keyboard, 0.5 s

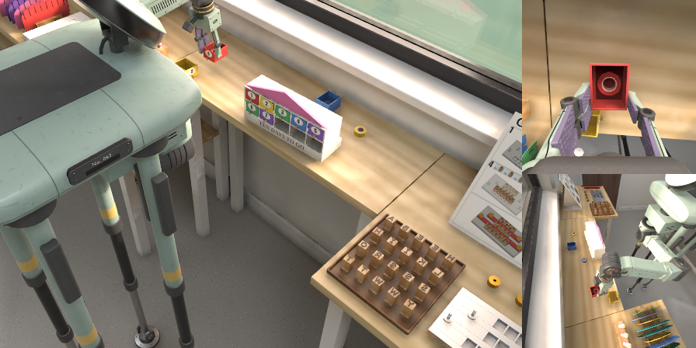R -142 880 1421, 9 99 11, 76 0 -65, 49. Base. Camera 1862, 1 71 70, 100 -2 0

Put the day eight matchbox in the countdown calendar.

> d4 r35 s105 i1 q1 l1 x4
